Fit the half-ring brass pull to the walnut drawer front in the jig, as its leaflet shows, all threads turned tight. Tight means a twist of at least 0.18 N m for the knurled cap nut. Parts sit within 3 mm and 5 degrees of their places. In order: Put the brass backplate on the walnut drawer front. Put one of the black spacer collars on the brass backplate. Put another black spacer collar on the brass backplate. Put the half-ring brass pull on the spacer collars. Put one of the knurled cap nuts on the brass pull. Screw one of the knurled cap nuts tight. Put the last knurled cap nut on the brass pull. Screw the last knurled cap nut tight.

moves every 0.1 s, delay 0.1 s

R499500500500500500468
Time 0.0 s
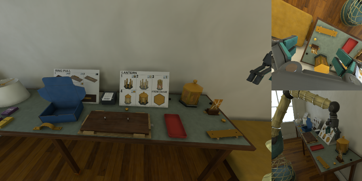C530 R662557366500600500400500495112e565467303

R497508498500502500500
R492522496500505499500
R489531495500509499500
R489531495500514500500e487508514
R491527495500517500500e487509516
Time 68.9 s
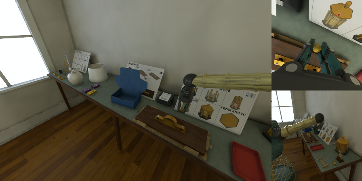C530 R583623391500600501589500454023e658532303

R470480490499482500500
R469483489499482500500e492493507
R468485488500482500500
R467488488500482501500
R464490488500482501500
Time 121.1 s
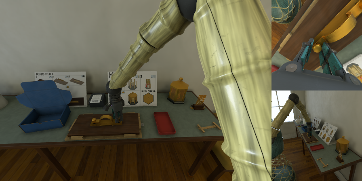C530 R472626374500600500442500582029e538482322

R499500499500445500500
R500500500500445500500e535523524
R500500500500445499500
R500500500500445499500e531526522
R499500500500445500500
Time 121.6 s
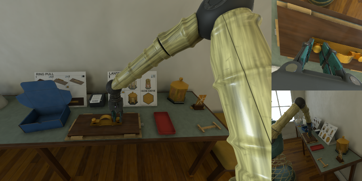C530 R472626374500600500400500491029e557492334

R500500500500445500500e527527519
R500500500500445499500
R500500500500445499500e521526516
R499500500500445500500
R500501500500445500500e518526514
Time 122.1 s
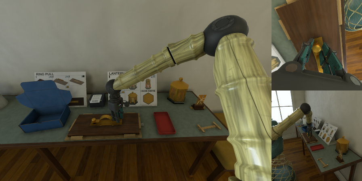C530 R472626374500600501458501409029e571507344

R500500499500445499500
R500500499500446499500e514524511
R499500500500447500500
R500501500500447500500e511522509
R500500500500447500500
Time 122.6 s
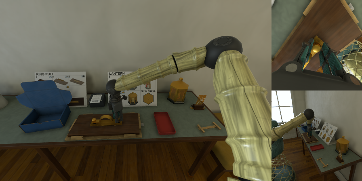C530 R472626374500600500556500417029e580520350

R500500499500448500500e509520507
R500500500500448499500
R500501500500447499500e507519506
R499499500500447500500
R500500499500447500500e506519506
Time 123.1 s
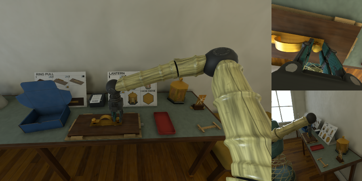C530 R472626374500600500600500503029e584530354

R500500500500448500500
R499501500500461500500e503512504
R500500500500483500483
R500500499500510500500
R500499500500535500500e496490497
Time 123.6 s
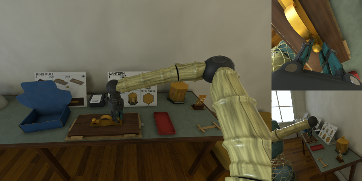C530 R472626374500600500571500570025e587537356

R500500500500549500500e495487496
R500500500500553500500e494484495
R500500500500554500500e493483495
R500500500500554500500
R500500500500552500500e492480493
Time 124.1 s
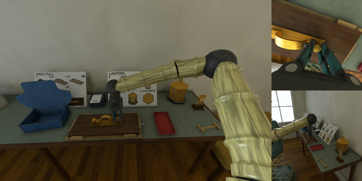C530 R472626374500600500600500493022e584530354

R501500500500552500500e493483493
R501500500500553500500
R501500499500553500500e490480492
R501500499500553500500
R501500499500554500500e487478491
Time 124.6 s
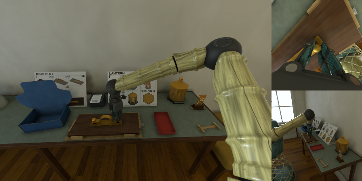C530 R472626374500600500548500413022e579519350

R501500499500555500500
R501500499500555500500e483476488
R501500499500555499500
R501500499499555500500e479475485
R501500499500555500500e478476485
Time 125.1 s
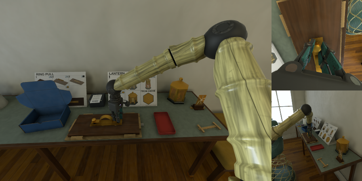C530 R472626374500600500450500414022e571506344

R501500499500555500500
R501500499499556500500e472474481
R500500499500556499500e470475480
R500500499500555499500
R501500499500555500500
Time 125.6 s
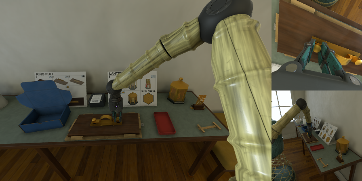C530 R472626374500600500400500500022e557493335

R501500499500556500500e464478476
R501500499500556499500
R501500499500555499500e461483475
R501500499500555499500
R501500499500555499500
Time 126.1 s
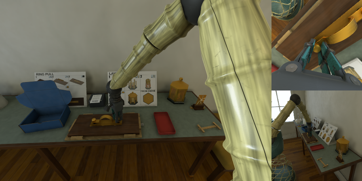C530 R472626374499600500450500587022e539482322

R501500499500555499500e459491474
R501500499500550499500
R501500499500530499500
R501500499500510499500
hold
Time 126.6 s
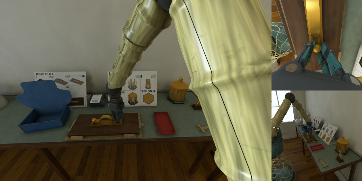C530 R472626374500600500535500594022e521478311

hold
R500500500500500500500
hold
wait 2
R500500499500476500510
R501500499500452499507e533505521
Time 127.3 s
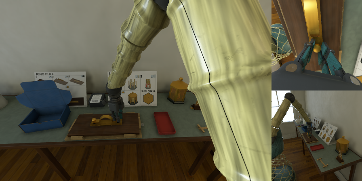C530 R472626374500600500533500594022e520478310

R501500499500444500500
R500500500499444500500
R499500500500445500500e539514526
R499500500500445500500
R501500500500445500500e538519525
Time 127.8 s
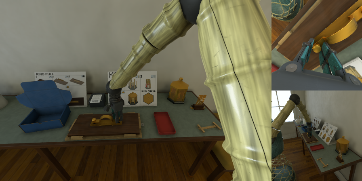C530 R472626374500600500435500576029e539482323

R500500500500445499500e537522525
R499500500500445499500
R499500500500445500500e532524522
R500500500500445500500
R500500500500445500500e529527520
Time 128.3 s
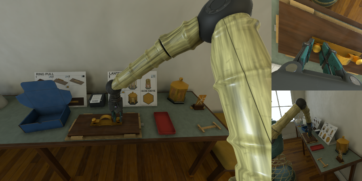C530 R472626374500600500402500482029e558494335

R499500499500445500500
R500500500500445499500e523527517
R500500500500445499500
R500501500500446500500e519526514
R500501499500445500500
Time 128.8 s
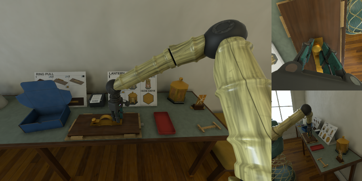C530 R472626374500600501466501406029e572508345

R500500500500445499500e515525512
R499499500500446499500
R500500500500447500500e512522509
R500500499500447500500e512522509
R500500499500447500500
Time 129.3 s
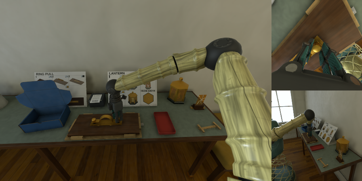C530 R473626374500600500563500422029e580520351

R500501500500447499500e508519507
R499500500500448499500
R500500500500448500500e507519506
R500500500500447500500
R500500500500447500500e505519506
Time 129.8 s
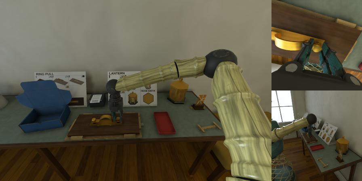C530 R473626374500600500599500510029e585530354

R499500500500447499500
R500500500500460500500e503511503
R500500499500481500500
R500500499500507500483
R499500500500533500500e497492498
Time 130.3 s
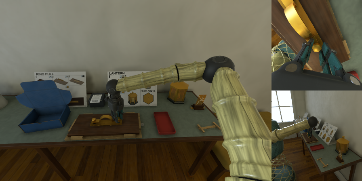C530 R472626374500600500573500569029e587537356

R499500500500548500500
R500500500500552500500e495485496
R500500500500553500500
R500500500500553500500e494485495
R500500500500553500500
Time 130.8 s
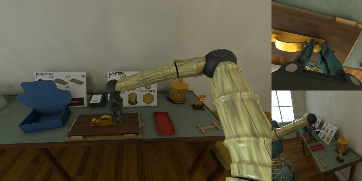C530 R472626374500600500599500485022e584530354

R500500500500553500500e493482493
R500500499500553500500
R500500499500552500500e491480492
R500500499500553500500e490480492
R500500499500553500500
